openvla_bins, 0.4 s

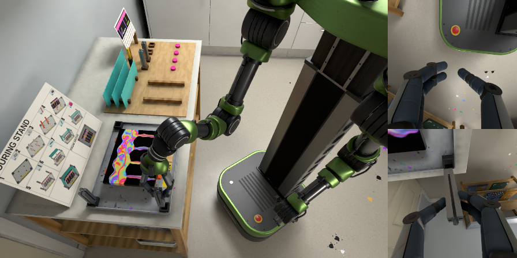R -118 215 808, 4 91 42, 99 0 -10, 17, tips 0 -17 144, 12 17 146, -12 18 146. L 426 436 1169, -2 60 80, 86 -41 32, 20, tips 0 19 145, 12 -18 146, -12 -18 146. Base. Camera 1748, -2 -58 -82

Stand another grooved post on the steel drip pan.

129 136 139 129 126 127 5 128 128 128 128 128 128 128 128 128 128 128 128 128 128 128 40 128 128 128 128 128 128 128 128 128 128 128 128
